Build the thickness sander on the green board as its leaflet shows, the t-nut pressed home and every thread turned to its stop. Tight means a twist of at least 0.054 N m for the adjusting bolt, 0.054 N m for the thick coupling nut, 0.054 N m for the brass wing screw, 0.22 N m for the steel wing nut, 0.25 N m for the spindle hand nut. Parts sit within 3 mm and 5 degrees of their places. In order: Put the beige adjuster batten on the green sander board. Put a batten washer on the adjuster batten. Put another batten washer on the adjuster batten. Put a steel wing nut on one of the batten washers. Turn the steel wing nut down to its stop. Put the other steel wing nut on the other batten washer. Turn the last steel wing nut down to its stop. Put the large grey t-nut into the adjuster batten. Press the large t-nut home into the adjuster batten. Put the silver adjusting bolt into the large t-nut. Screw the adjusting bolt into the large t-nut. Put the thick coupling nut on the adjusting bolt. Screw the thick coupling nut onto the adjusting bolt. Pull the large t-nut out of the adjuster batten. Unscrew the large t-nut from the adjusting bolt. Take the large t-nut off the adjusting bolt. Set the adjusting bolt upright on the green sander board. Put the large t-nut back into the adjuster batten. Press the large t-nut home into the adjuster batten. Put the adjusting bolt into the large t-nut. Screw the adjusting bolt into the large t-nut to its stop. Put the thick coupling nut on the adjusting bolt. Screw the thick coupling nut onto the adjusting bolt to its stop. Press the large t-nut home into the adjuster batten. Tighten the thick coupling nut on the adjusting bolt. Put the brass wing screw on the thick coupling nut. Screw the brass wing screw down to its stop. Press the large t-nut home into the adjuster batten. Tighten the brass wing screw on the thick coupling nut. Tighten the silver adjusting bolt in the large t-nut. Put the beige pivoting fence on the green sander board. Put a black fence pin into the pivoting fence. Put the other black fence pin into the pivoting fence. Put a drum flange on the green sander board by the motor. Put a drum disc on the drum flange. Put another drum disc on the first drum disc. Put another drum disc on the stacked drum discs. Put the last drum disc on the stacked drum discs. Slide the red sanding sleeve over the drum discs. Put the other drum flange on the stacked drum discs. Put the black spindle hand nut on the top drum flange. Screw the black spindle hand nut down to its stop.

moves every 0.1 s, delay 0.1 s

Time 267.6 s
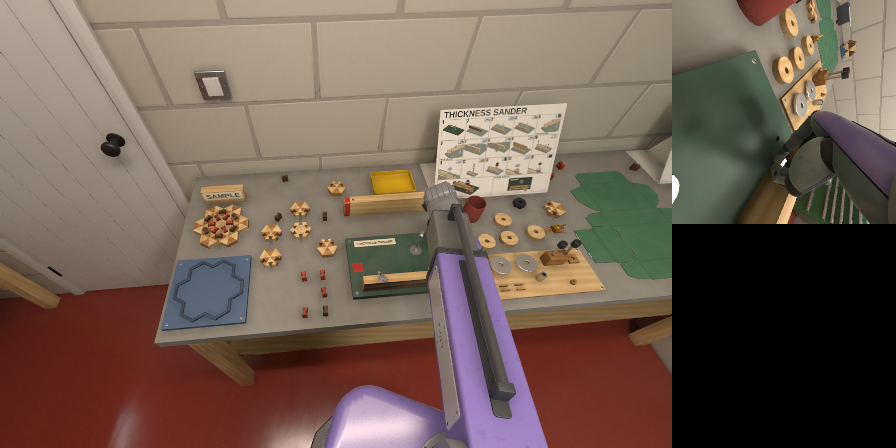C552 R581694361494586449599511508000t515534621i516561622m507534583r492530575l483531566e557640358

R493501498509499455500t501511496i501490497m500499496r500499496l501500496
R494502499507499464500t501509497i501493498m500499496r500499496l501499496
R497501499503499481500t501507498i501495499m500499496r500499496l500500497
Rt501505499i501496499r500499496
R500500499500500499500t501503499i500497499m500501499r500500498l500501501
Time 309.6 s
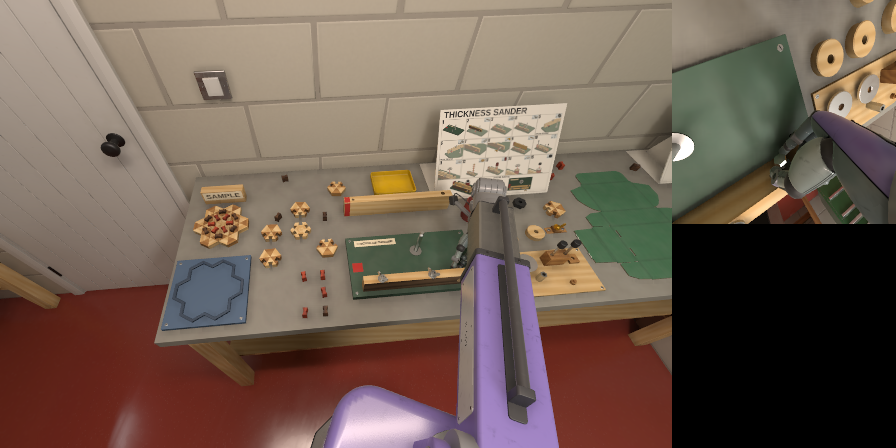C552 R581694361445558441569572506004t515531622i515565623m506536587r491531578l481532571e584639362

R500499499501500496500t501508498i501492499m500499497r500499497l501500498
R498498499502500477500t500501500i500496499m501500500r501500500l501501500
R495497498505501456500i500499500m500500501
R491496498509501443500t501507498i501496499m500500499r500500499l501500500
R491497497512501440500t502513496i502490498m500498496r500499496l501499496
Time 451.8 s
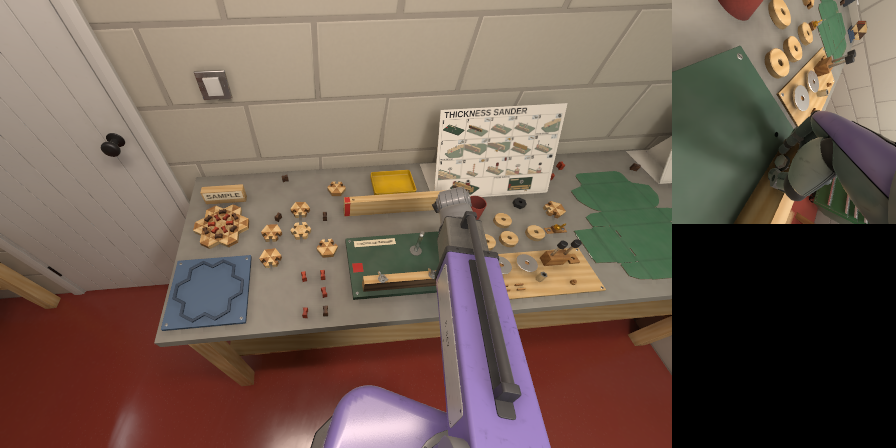C552 R581694359473587458595531503011t515526622i517569622m507535584r492531576l482531568e565636351

Ri497509500m500501502l500501502
Ri497508500
Rt500501500i498508500
R503500497499501506500t500505500i499500500l500500501
R504500497498501513500t500508500i499494500
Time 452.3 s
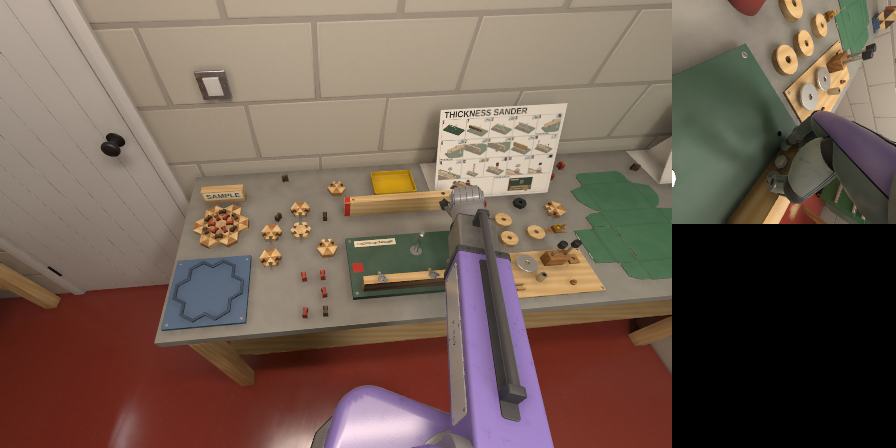C552 R581694359466584458592539503017t515524622i516576623m507536587r492532578l482532570e568636351

R504500497498501513500t500504500i500490500
R501501497t500504500i500489499
Rt500503500i500492499
Rt500504500i500494499r499501501
Ri499499500
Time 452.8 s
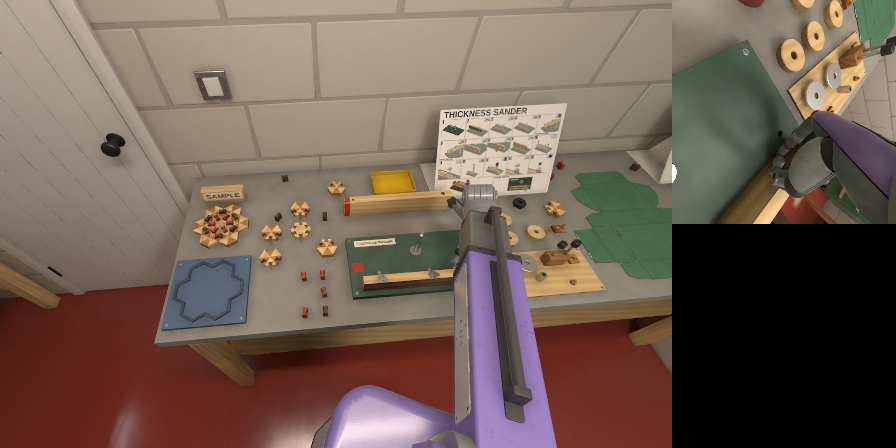C552 R582694359456579457587550502004t515532622i516566623m507536587r492531577l482532570e574635352

Rt500499500i499500500
R499501498500500500500i499499500
Ri499498500
R498501497501500488500
R495500497503500471500t500501500i499499500
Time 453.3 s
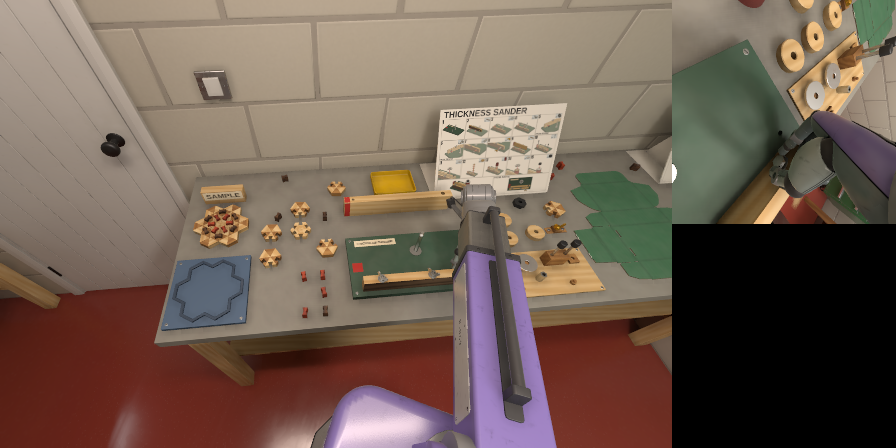C552 R582694359457579457587548502004t515531622i516565623m507536587r492531578l482532570e574635353

R492499497504500458500t500507498i500496499m500499499r500500499l501500499
R491499497504500453500t501513496i501491498m500498496r500499496l501499497
R492500497504500451500t501515495i501488497l502499496
R493501497504500451500i501488497m500498496r500499496l502499496
R495501498504499464500i501489497m500498496r500499496l502500496
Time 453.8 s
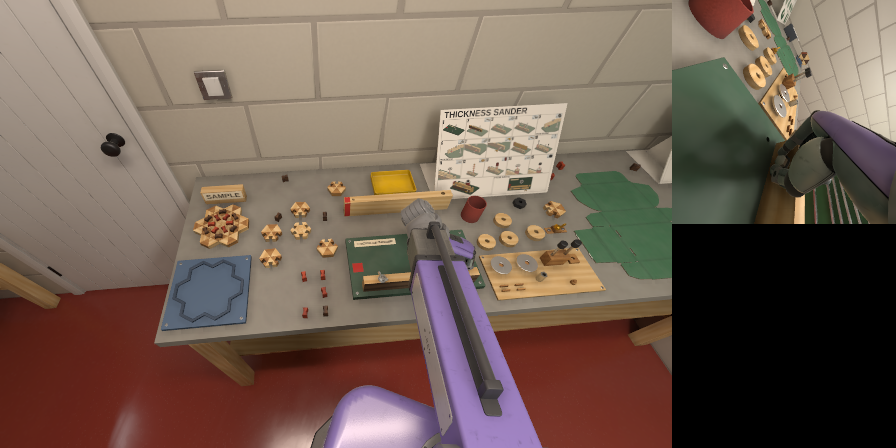C552 R581694358523590462597477503000t516533622i516561622m507535584r492531575l482531567e545645349

R498501498502499483500m500498496r500499496l501500496
R500500498t501512496m500499496r500499496l501499496
Rm500499496r500499496l501500496
Rm500499496r500499496l501500496
Rt501508497i501493498m500499498r500500498l500500499
Rt500502500i500498500m500500501r500500501l500500502
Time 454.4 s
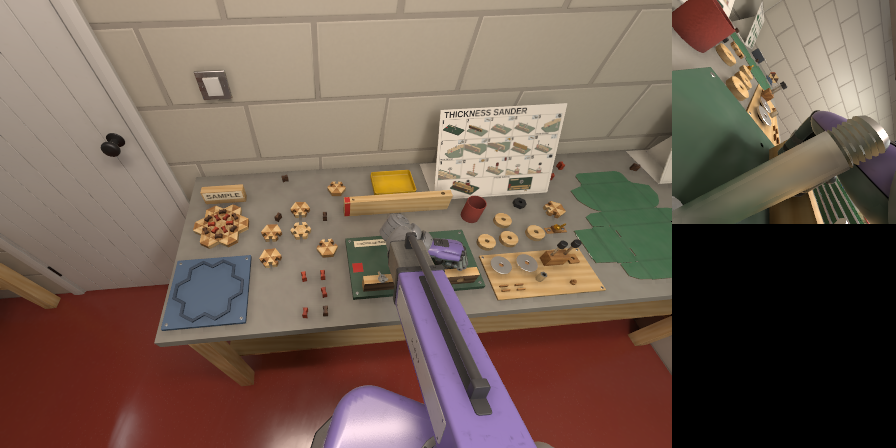C552 R581695359543583465589455503000t516534622i516561622m507532576r492529569l484531559e535656348

R501499498499501505500t500499500i500501500m500501503r500501503
R504498499498501519500l500500502
R507498499497501533500t500499500i500501500r500500501
R508498498497500541500t500498500
R507498499497500542500t500496500i500504500
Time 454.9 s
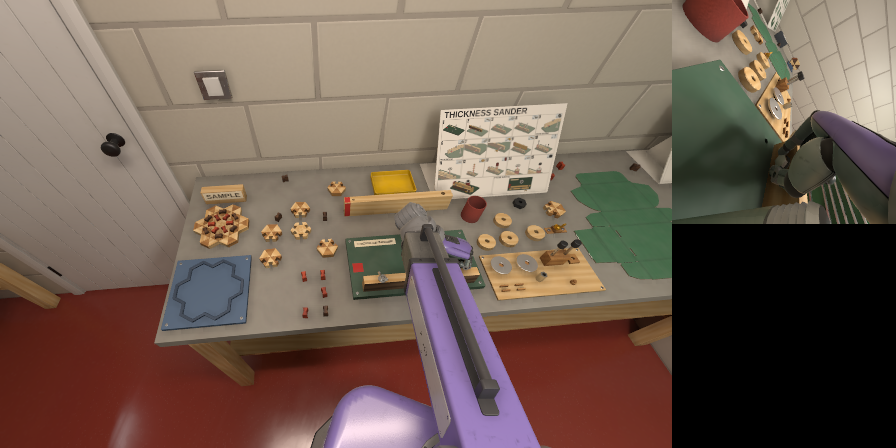C552 R581695359517591461598483503001t516532622i517563622m507533579r492529571l483530562e543648349

R507499499497500543500t499491500i498510500m500501503r500501502l500500502
R507500499497500538500t499491500i498513500m500502505r500501503l500501506
R505499499499500524500t500495500i498513499m500503506
Rt500499500i498513499r499501503l499501506
Ri498511498m500501503r499501503l499501504
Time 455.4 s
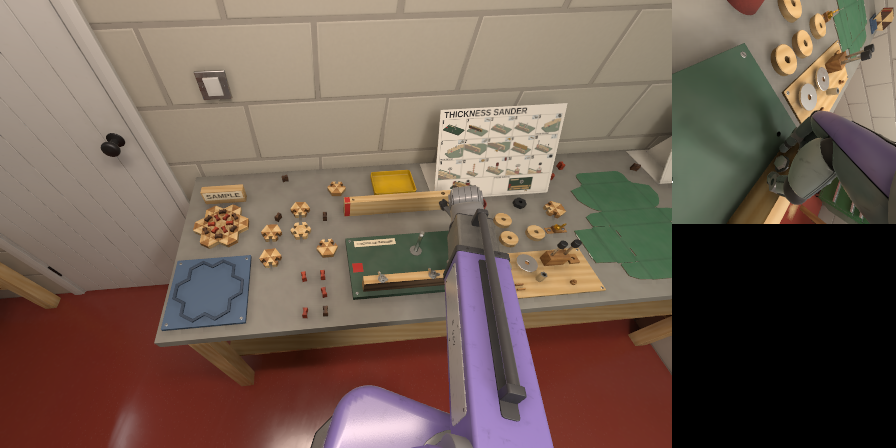C552 R581694359466584458592539503016t515523622i516572623m507535585r492530575l483531566e568636351

Ri498509499
Rt500502500r500500501l500501502
R502500498499501505500t500505500i499497501
R503500498498501513500t500508500i499492501
R503500498498500513500t500504500i500488501
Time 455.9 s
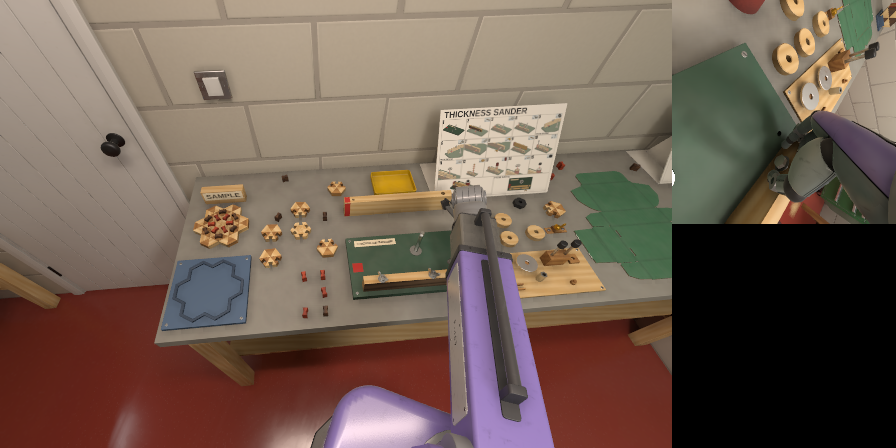C552 R582694359462582458590543502015t515526622i516577622m507536587r491531578l482532570e569635351

R501500498499500507500t500504500i500489500
Rt500503500i500490499
hold
Rt499503500
Ri499500500
R500501498500500500500t500503499i499502500
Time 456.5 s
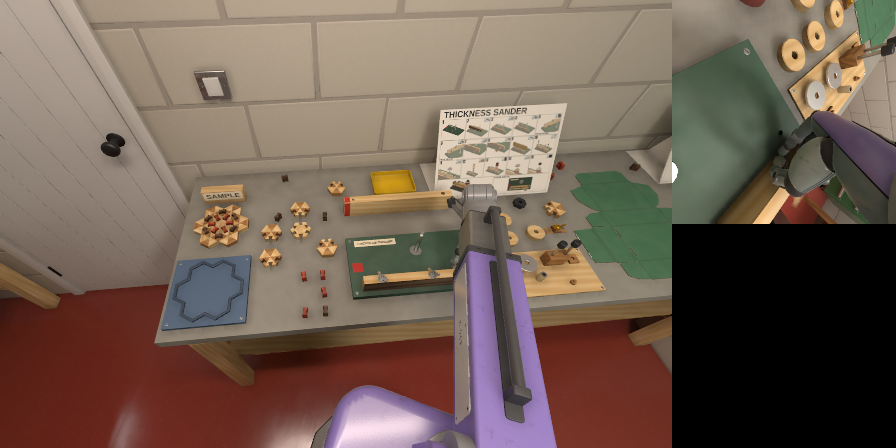C552 R582694359455578456586550502003t515532622i516564622m507536587r492530577l482532570e574635353

R500501498501500499500t501507497i500496499m500499497r500500498l501500498
R498500498502500487500t501512495i501491498m500498496r500499496l502499496
R496499498503500470500i501490498m500498496r500499496
R493499498504500458500t501512496i501493499m500498496r500499496l502500496
R492500498504500453500m500498496r500499496l502500496
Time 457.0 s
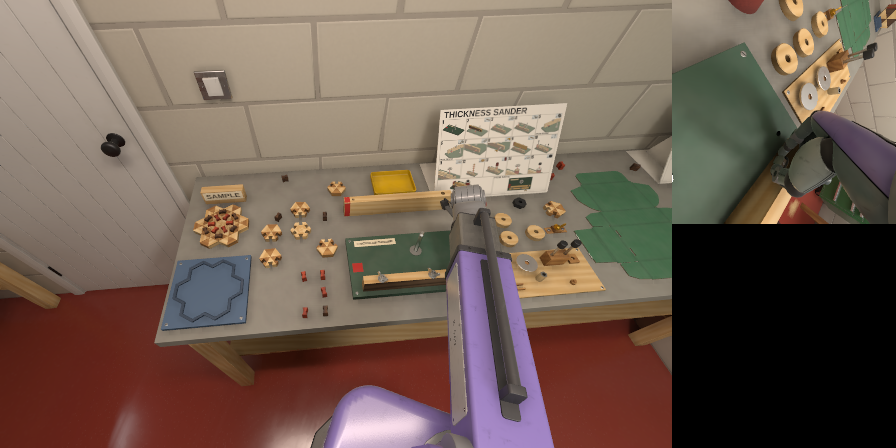C552 R581694359471586458594533503000t515534621i516562622m507534583r492530575l483531566e565636351

R493501498504500452500i501493498m500499496r500499496l501499496
R494502498504500451500t501512496i501491498m500499496r500499496l501499496
R495502499504499464500t501514496i501489498m500499496r500499496l500499496
R498502499502499482500m500499496r500499496
Rm500499496r500500496l500500498
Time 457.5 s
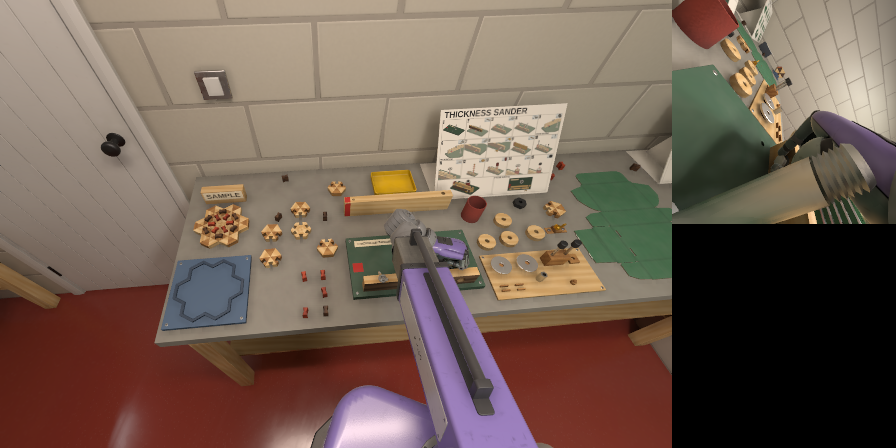C552 R581694359540584464591458502000t515535621i516562622m507532577r492528569l484530560e537654349

Rt501511496i501493498m500500496l500501499
Rt500509497i500496499r500500497l500501499
Rt500505499i500498500m500500499r500500499
Rt500501500i500499500m500500501r500500501l500500501
R502500499499500506500t500499500i501500500m500500502l500499501
R505499499498500520500i500501500
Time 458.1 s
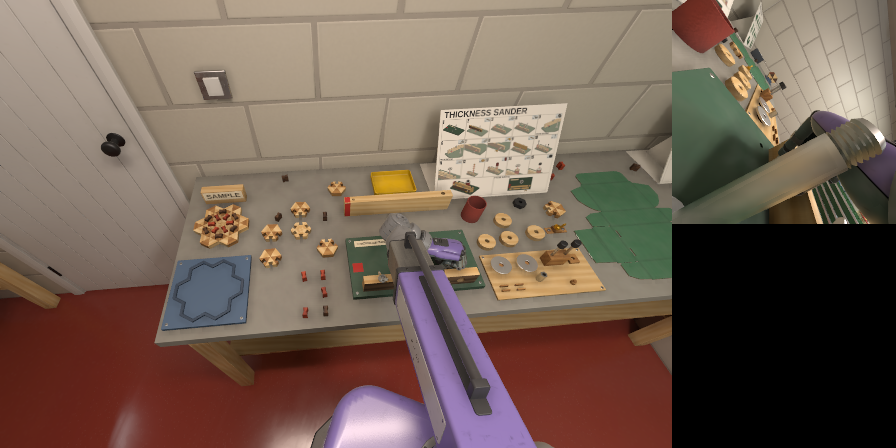C552 R581694359544583464589454502000t515534622i516562622m507532573r492528566l483531557e535656349

R507498499497500533500t500499500
R508497499497501540500t500499500
R507498499497501542500t499497499i499504500
R507499499497500543500t499494499i498508500m500501505r500500503l500501504
R506500499497500538500t499494499i498508500m500501503l500501505
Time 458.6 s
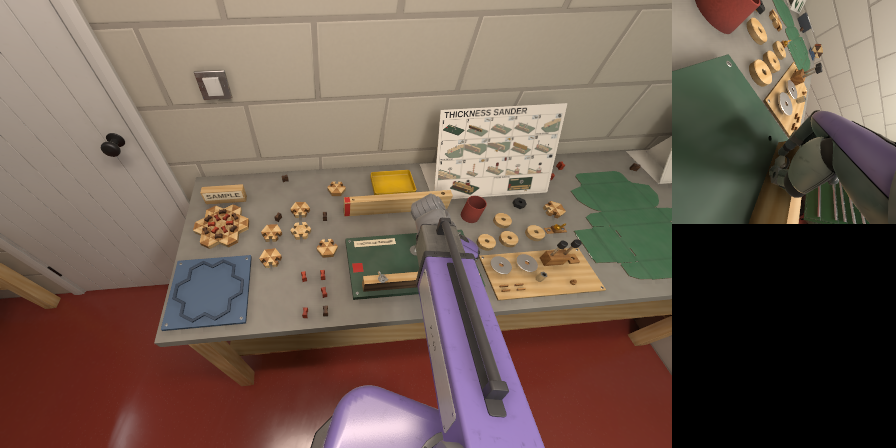C552 R581694359497592460600505503002t516531622i516563622m507532574r492528567l483530558e553640350

R504500499498500523500t500496500i499508500m500503509r499503506l500501509
R502499498t500499500i498507500r499502506l500501507
Rm499502506r499502505
Rm499501503r500501503l500502504
Rm500501503r500501502l500501502
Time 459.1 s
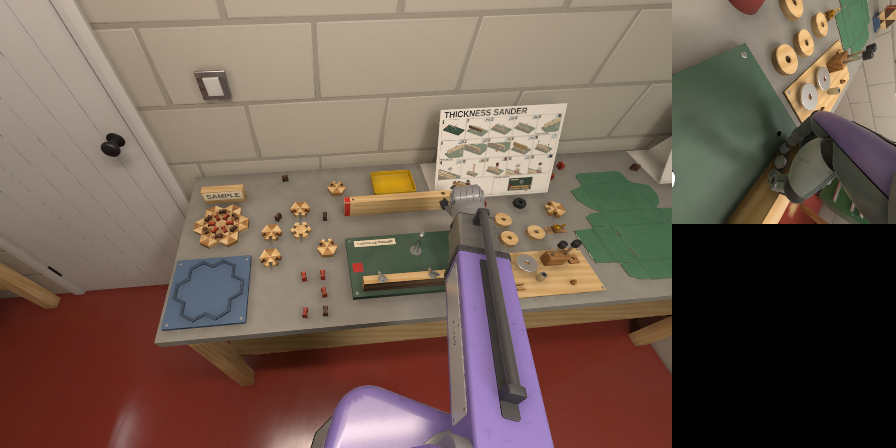C552 R581694359466584458592539503011t515526621i515569623m506535584r491530576l482531567e568636352

Rm500501502l500501502
Rl500500502
R503500498500500506500
R504501498499500515500
R504501497499500516500
hold
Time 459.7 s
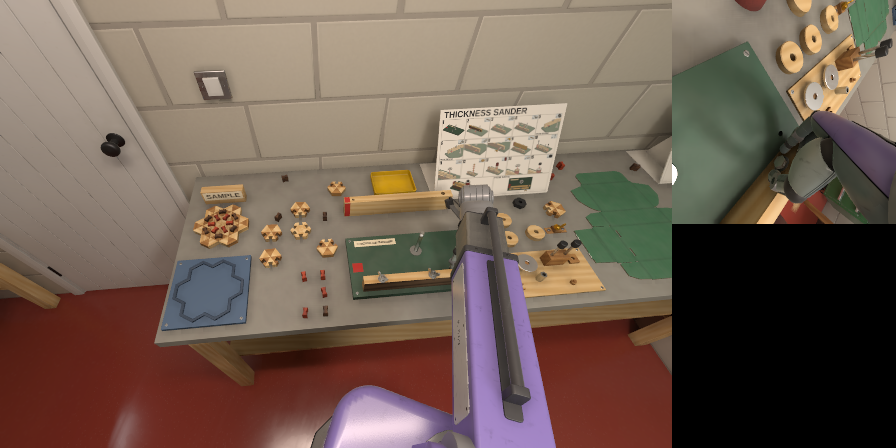C552 R582694359456579457587550503012t515526621i515570623m506536587r492530577l482532570e573635352

hold
Ri498502500
R501502497499501501500i498500500r499502502
Ri498499500
Ri498498500
Rt500501501i499499500
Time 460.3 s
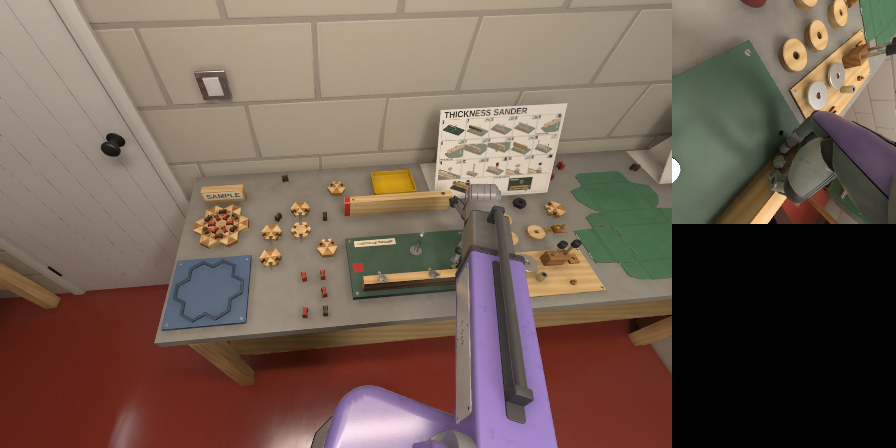C552 R582693359453577457585553502012t515526621i515570623m506536587r492530576l482532570e576635353

Rt500504501i500496500
Ri500493499
Rt500505500i500493499
Rt500505499
Rt500504500i500498500
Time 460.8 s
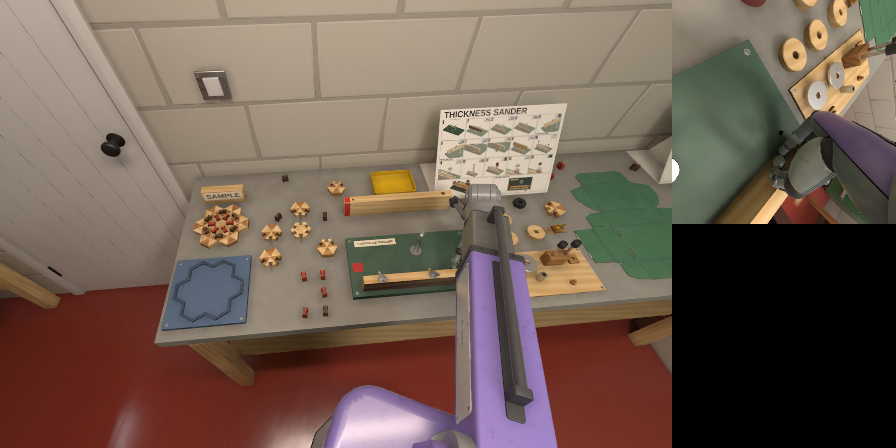C552 R582693359453577457585553502006t515530622i516565623m506536587r491530577l481532570e576635353

R500502498
hold
Ri499500500r500501501
Rt501507497i501493499m500500498r500501500l501500500
Rt502514495i502486497m500498496r500500497l502500497
Rt502517493i503482495m500498496r500499496l502499496
Rt501511496i501490498m500498496r500499496l502500496
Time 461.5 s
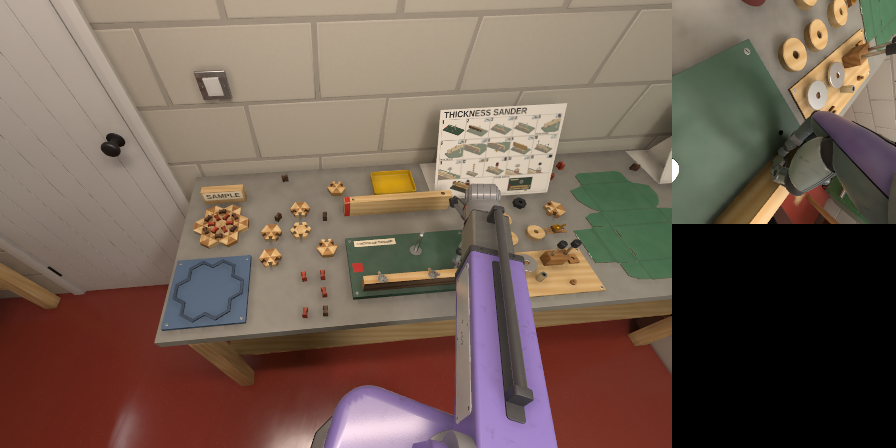C552 R582693359453577457585553502000t515535622i516562622m506535585r492530576l482532569e576635353

R500502498t500509497i500493499m501498496r500499496l502500496
Rt500507498i500495499m501499496r500499496l501500496
R500502498500500500500t500502499i499500500m500499496r500499496l501500496
R499501498500500496500t500500499i499503500r500500498l501500498
R497500498501500486500m500501500r499502500l500500502
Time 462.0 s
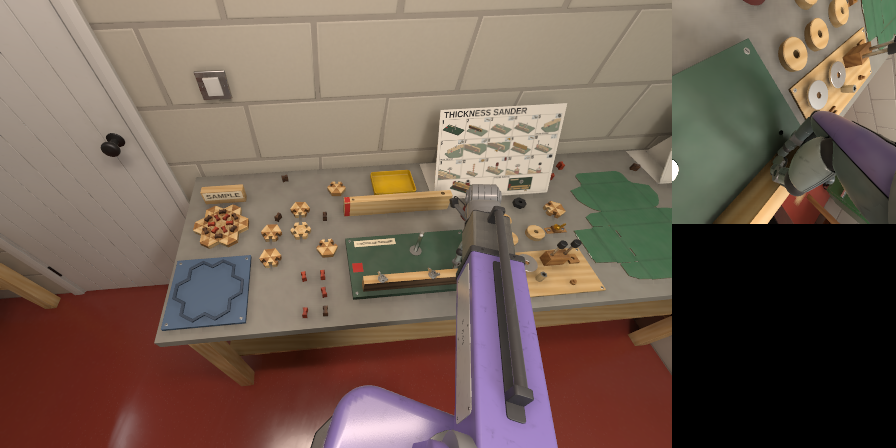C552 R582694359452577457584554502000t515534622i516562622m507533579r492528570l483531562e576635353

R496499497502500475500t501504499i500501500m500502503r499502503l500500505
R495499497503500470500t501510498i501494499r500501502l500500504
R495499498503500468500t502516495i502486497m500500499r500500498l501500500
R495500498503500468500t502518494i502484496m500499496r500499496l501500497
R496500498502500471500t502518493i502484495r500499496l501500496
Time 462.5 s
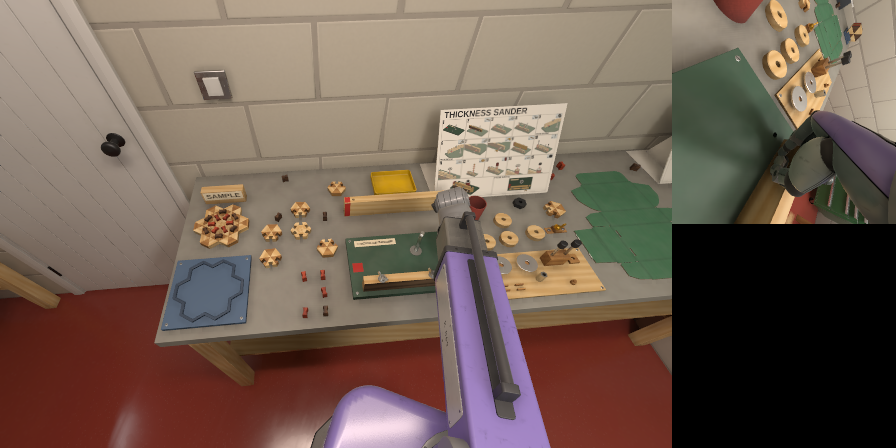C552 R581694359484590460598518503000t515534622i516562622m507534580r492530572l483531564e559637350

R498500498501499482500t501512497i501492498m500499496r500499496l501500496
Rt500502500i500501500m500499496r500499496l501500497
Rt500504499i500499500m500500499r500501498l501500501
Rt500510497i500495499m500500503r500501501l500500504
Rt500513496i501491498m500500502r500501501l500500502
